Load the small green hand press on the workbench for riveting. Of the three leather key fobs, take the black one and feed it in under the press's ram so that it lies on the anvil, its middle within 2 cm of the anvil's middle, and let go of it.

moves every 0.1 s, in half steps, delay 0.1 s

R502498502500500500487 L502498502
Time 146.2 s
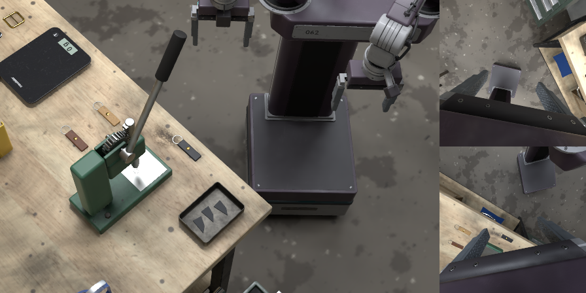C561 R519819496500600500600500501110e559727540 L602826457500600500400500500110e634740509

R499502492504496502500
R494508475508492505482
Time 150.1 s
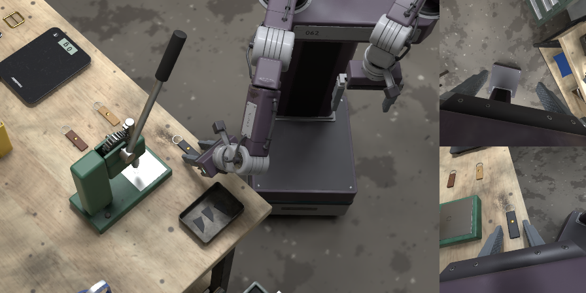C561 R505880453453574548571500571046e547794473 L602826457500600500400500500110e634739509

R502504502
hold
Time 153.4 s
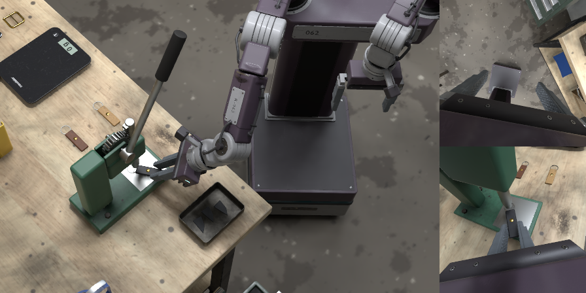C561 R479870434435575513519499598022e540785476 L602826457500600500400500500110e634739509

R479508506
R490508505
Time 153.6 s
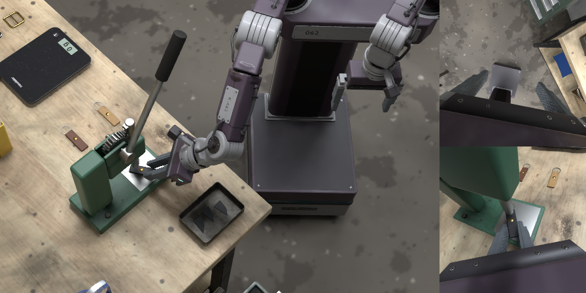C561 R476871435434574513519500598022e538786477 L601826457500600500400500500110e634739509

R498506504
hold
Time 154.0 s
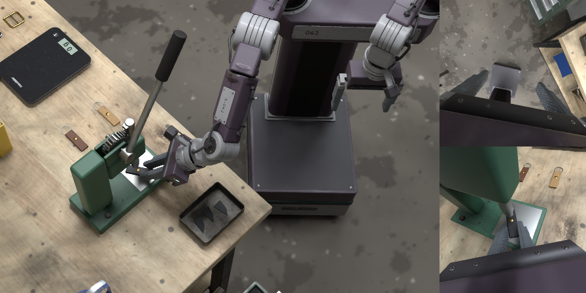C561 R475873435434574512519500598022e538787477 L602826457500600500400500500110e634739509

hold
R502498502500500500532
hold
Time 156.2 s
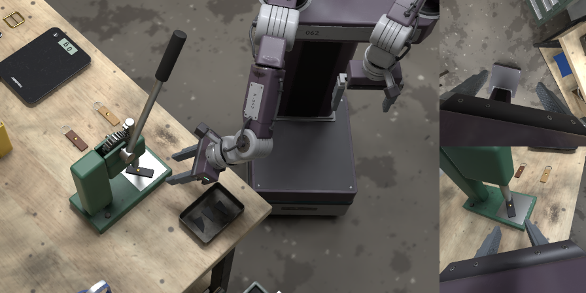C561 R492863432434574513519500598054e548778476 L602826457500600500400500500110e634739509

hold
hold
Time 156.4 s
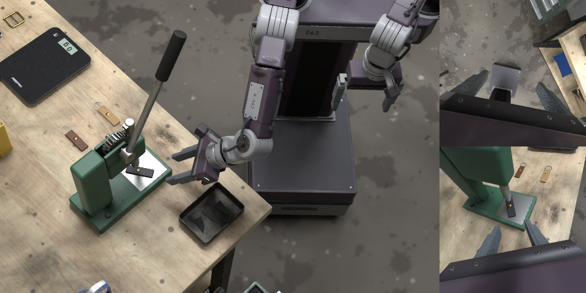C561 R492863432434574513519500598054e548778476 L602826457500600500400500500110e634739509

hold
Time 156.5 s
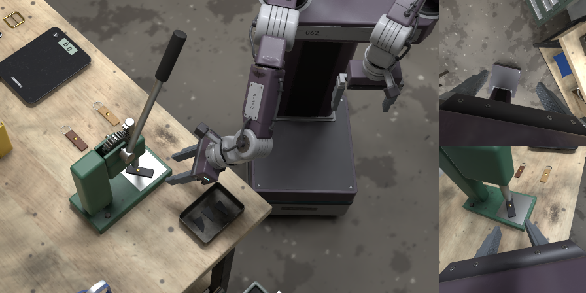C561 R492863432434574513519500598054e548778476 L602826457500600500400500500110e634739509

hold
hold
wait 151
done
